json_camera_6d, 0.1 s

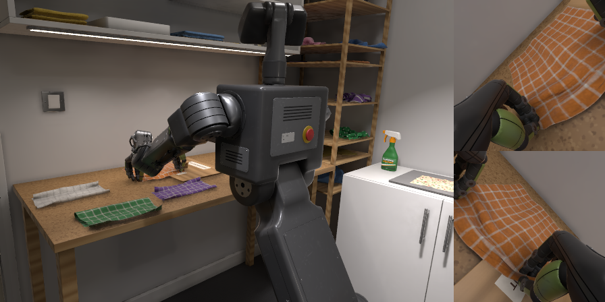R -230 85 1548, -4 98 21, -83 -15 54, 0, tips 16 31 123, 20 44 123, 4 47 124, -13 47 121, -28 49 109. L -380 118 1429, -4 97 23, 51 22 -83, 0, tips 17 -37 122, 22 -48 124, 7 -46 124, -13 -47 122, -27 -49 109. Base. Camera 453, 3 -98 -22
{"right": {"position": [-0.230, 0.085, 1.548], "rotation": [-0.555, 0.159, -0.817, -0.831, -0.148, 0.536], "gripper": 0.000, "thumb": [0.016, 0.031, 0.123], "index": [0.020, 0.044, 0.123], "middle": [0.004, 0.047, 0.124], "ring": [-0.013, 0.047, 0.121], "little": [-0.028, 0.049, 0.109]}, "left": {"position": [-0.380, 0.118, 1.429], "rotation": [0.859, -0.084, 0.505, 0.511, 0.222, -0.831], "gripper": 0.000, "thumb": [0.017, -0.037, 0.122], "index": [0.022, -0.048, 0.124], "middle": [0.007, -0.046, 0.124], "ring": [-0.013, -0.047, 0.122], "little": [-0.027, -0.049, 0.109]}, "base": [0.000, 0.000, 0.000]}

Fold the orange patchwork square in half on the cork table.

{"right": {"position": [-0.229, 0.090, 1.549], "rotation": [-0.556, 0.158, -0.816, -0.830, -0.147, 0.537], "gripper": 0.000, "thumb": [0.019, 0.062, 0.110], "index": [0.018, 0.030, 0.116], "middle": [0.005, 0.039, 0.120], "ring": [-0.013, 0.047, 0.121], "little": [-0.028, 0.049, 0.109]}, "left": {"position": [-0.379, 0.124, 1.429], "rotation": [0.858, -0.084, 0.506, 0.512, 0.214, -0.832], "gripper": 0.000, "thumb": [0.019, -0.064, 0.110], "index": [0.019, -0.031, 0.116], "middle": [0.005, -0.038, 0.120], "ring": [-0.013, -0.047, 0.122], "little": [-0.027, -0.049, 0.109]}, "base": [0.000, 0.000, 0.000]}
